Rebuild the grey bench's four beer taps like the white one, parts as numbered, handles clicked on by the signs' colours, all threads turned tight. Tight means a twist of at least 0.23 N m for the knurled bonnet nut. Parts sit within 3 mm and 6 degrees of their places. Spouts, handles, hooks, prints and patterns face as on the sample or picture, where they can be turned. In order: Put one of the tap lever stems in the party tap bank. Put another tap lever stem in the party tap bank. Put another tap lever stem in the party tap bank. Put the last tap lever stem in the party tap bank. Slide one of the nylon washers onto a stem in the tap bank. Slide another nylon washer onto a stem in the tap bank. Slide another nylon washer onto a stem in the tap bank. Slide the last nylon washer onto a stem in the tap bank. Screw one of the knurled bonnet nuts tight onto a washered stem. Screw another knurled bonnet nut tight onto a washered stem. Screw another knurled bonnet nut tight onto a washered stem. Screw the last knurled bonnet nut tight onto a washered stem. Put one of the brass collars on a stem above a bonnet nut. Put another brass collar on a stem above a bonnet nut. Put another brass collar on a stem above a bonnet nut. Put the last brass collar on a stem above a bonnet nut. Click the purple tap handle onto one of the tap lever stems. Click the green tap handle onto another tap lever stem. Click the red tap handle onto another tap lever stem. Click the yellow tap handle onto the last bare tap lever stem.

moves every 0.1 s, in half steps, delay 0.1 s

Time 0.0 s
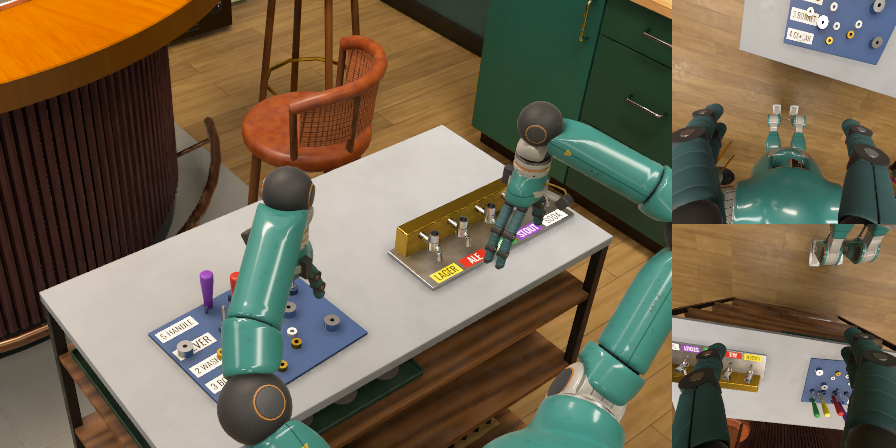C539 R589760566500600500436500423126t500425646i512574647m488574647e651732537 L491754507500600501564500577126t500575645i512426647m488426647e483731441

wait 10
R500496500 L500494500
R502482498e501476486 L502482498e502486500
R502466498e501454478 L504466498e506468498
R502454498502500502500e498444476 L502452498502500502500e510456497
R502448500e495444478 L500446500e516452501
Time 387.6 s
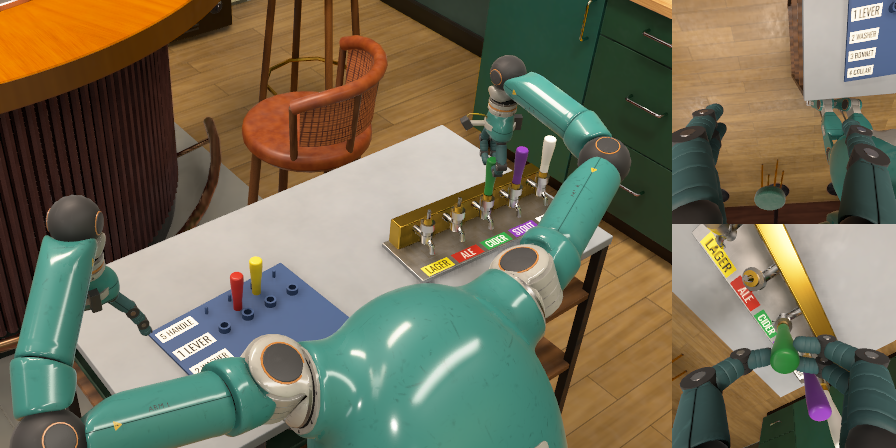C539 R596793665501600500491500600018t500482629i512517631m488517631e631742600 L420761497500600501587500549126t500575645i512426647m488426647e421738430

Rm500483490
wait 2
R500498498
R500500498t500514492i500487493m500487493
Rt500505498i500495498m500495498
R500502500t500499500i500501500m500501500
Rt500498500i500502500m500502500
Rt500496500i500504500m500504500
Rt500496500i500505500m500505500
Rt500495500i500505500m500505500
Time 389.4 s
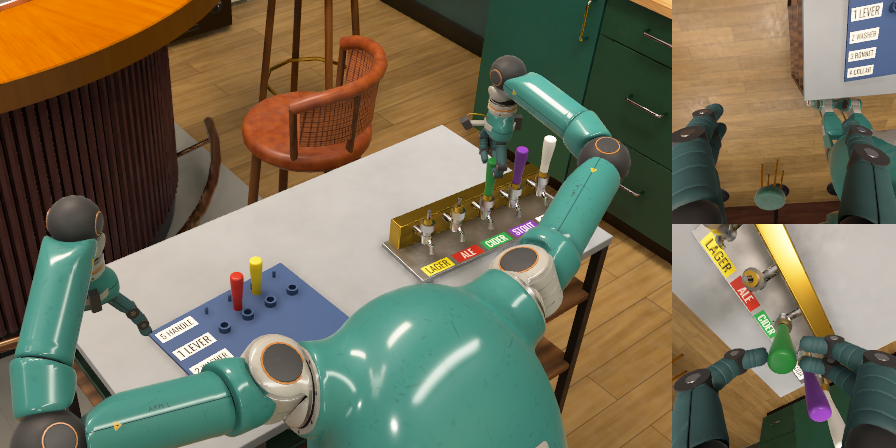C539 R596793665501600500491500600031t500476630i512523631m488523630e631743600 L420761497500600501587500549126t500575645i512426647m488426647e421738430

R488456493
R471458484
R444476471500498500500
R423498461500496500500e488492505
R413510453500494500500
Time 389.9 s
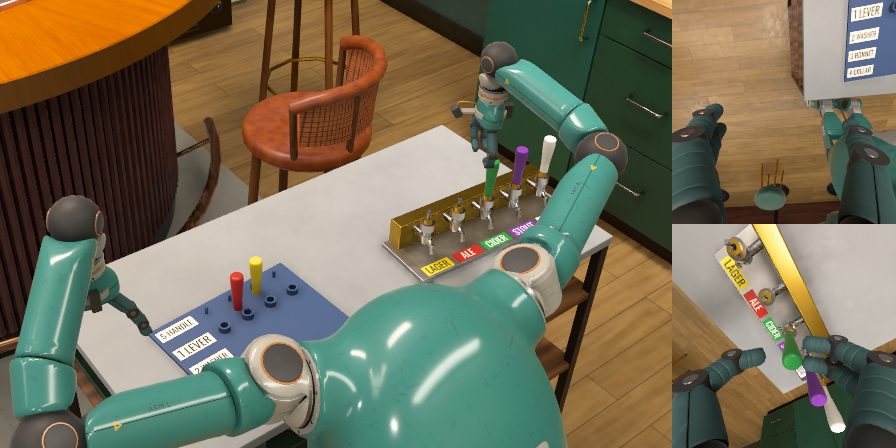C539 R585784660501600500489500599036t500473630i512526631m488526631e629740601 L420761497500600500587500549126t500575645i512426647m488426647e421738430

R411516452498492500500
R409518452498492502500
R409520452500490502500
R411520452500490500500
R411518454500490500500
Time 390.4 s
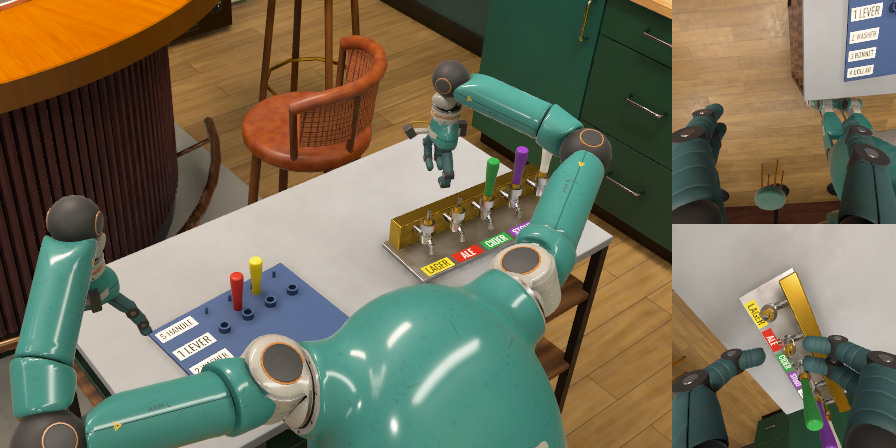C539 R560789647501600500481500598036t500473630i512526631m488526631e621742606 L420761497500600501587500549126t500575645i512426647m488426647e421738430

R409518454500490500500e451504521
R409518452498490500500e443504522
R409518452498488502500e441504520
R411520452500488502500e439508518
R409518452500490500500
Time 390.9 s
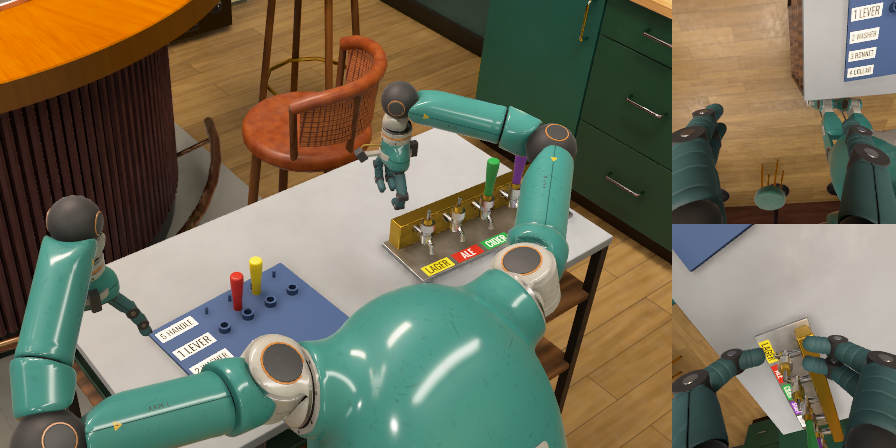C539 R537793635501600500472500596036t500473630i512526631m488526631e609743610 L420761497500600501587500549126t500575645i512426647m488426647e421738430

R409518452500490500500
R411518454500490500500
R411518452500490502500
R411518452500490502500
R409518452500490500500
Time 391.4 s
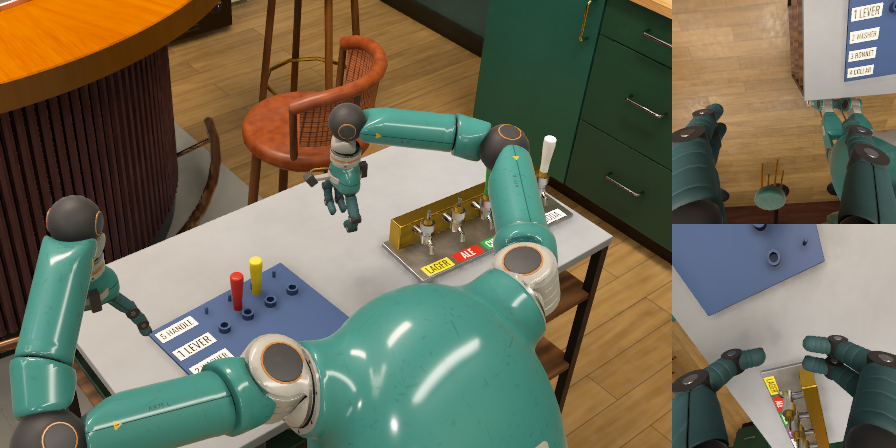C539 R512798622501600501463500593036t500473630i512526631m488526631e588746614 L420761497500600500587500549126t500575645i512426647m488426647e421738430

R409518452500490500500
R411520454500488502500
R411520454500490502500
R411518452500490500500
R409518452500492500500
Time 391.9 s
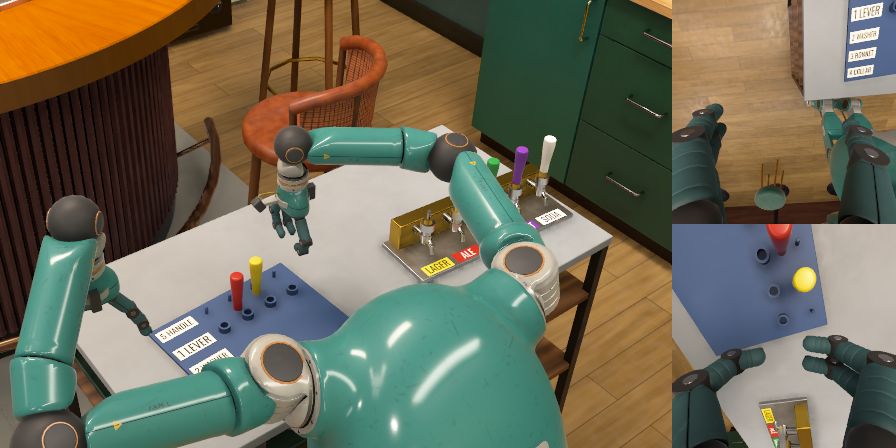C539 R487804609501600500454500589036t500473630i512526631m488526631e564750611 L420761497500600500587500549126t500575645i512426647m488426647e421738430

R411518454500494502500
R421516459500496502500
R434514464
R452510473502498500500
R469506484
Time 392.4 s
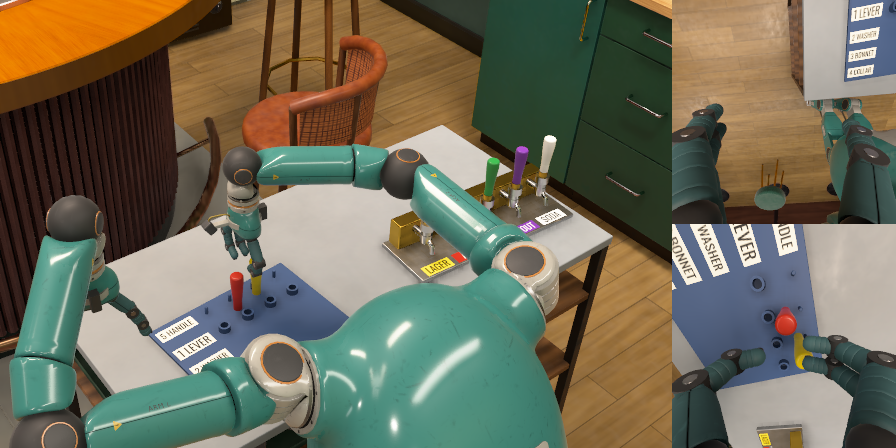C539 R465808597501600501450500586036t500473630i512526631m488526631e539752599 L420761497500600501587500549126t500575645i512426647m488426647e421738430

R484502493500500502500
hold
hold
hold
R500510500
